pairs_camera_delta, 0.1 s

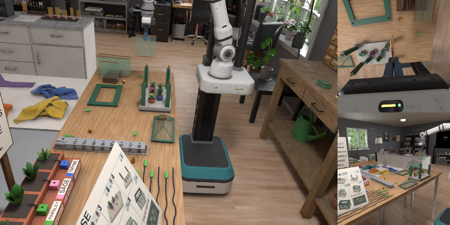R -130 -425 1537, -9 86 51, 1 -51 86, 3. Base. Camera 733, 8 -86 -50

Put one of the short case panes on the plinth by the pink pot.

position x=+51 y=+10 z=-22 rotation rx=-0.8 ry=-0.3 rz=-0.5 grip=-3 | base forward=+0 left=+0 turn_left=+0.0
